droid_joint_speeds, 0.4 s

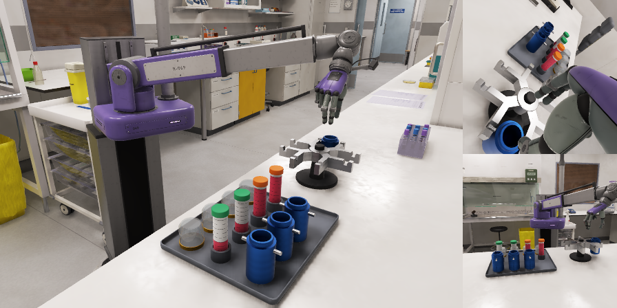R joints -44 99 262 -36 -111 102, 633 411 183, -2 -1 -100, 37 -93 0, 60, tips 16 10 122, 24 84 123, 6 85 123, -8 30 70, -18 31 61. Torso joints 672. Base. Camera 1285 -374 454, -78 51 -37, 55 84 0

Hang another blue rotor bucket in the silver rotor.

[0.29, 0.02, -0.030, -0.04, 0.16, -0.25, 0.35, 0.000, 0.000, 0.000, -0.002, 0.002, 0.000, 0.000, 0.000, 0.000, 0.000, 0.002, 0.011, 0.000, 0.002, 0.012, 0.000, 0.000, 0.000, 0.000]
